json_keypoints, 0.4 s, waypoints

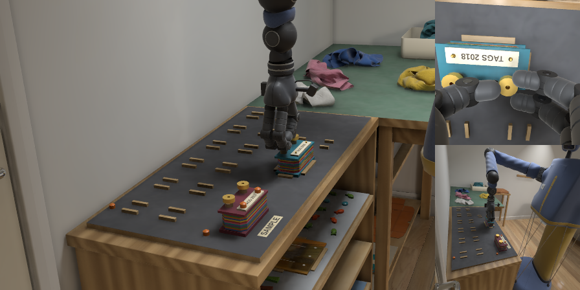R 578 -59 79, -1 -1 -100, -20 98 0, 12, tips 0 -19 158, 15 15 160, -15 15 161. Base. Camera -189 1099 617, 60 -72 -36, -78 -62 -6
{"arm": {"points": [578.3, -58.4, 199.1, 580.7, -74.6, 79.2, 574.4, -43.7, 79.0], "thumb": [0.0, -19.4, 158.4], "index": [15.2, 14.7, 160.3], "middle": [-15.2, 14.6, 160.7]}, "base": [0.0, 0.0, 0.000]}

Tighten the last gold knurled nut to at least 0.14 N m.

{"arm": {"points": [578.5, -59.1, 198.6, 572.1, -67.0, 78.7, 583.6, -50.6, 78.6], "thumb": [0.0, -13.3, 155.9], "index": [15.2, 9.1, 157.1], "middle": [-15.2, 8.5, 157.3]}, "base": [-0.1, 0.5, 0.000]}
